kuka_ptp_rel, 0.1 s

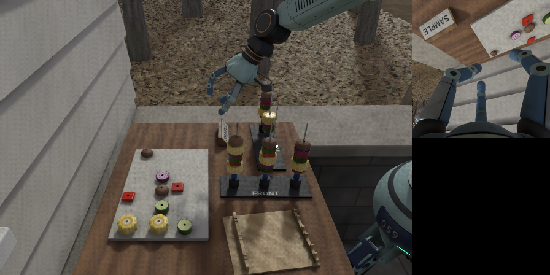R joints 57 16 102 41 34 -95, 363 -451 213, 46 -26 -85, 89 23 40, 55, tips 0 -8 147, 53 31 147, -33 19 147. Torso joints 211. Base. Camera 724 314 656, -31 -76 -57, -92 38 -1

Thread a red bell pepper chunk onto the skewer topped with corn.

PTP_REL {A1 -2.77, A2 1.79, A3 -2.44, A4 -2.40, A5 -0.90, A6 4.24}
GRIP(55.5)
